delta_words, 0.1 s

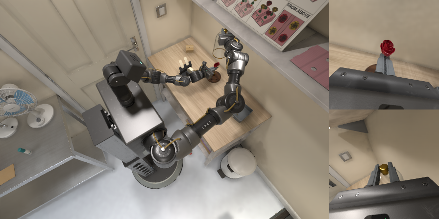R 298 695 879, 1 18 98, 100 0 -1, 23. L 292 1022 876, 81 24 54, 55 1 -83, 2. Base. Camera 1139, -9 88 46, 100 10 0

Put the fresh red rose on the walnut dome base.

R up 1 tipaway 0 close 22 L right 1 down 5 open 3 B500500500
